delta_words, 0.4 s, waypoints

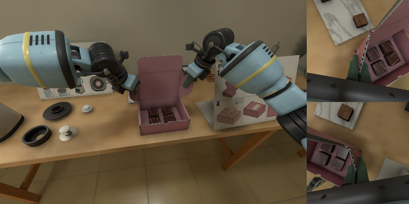R 148 310 450, -25 94 25, 71 0 71, 2. L -86 320 411, 24 86 44, 88 0 -48, 2. Base. Head 0 43. Camera 478, 0 68 73, 100 0 0

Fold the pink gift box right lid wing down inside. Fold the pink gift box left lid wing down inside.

R left 6 near 5 cw 17 close 2 L right 10 near 5 ccw 17 close 2 B500500500 E499500
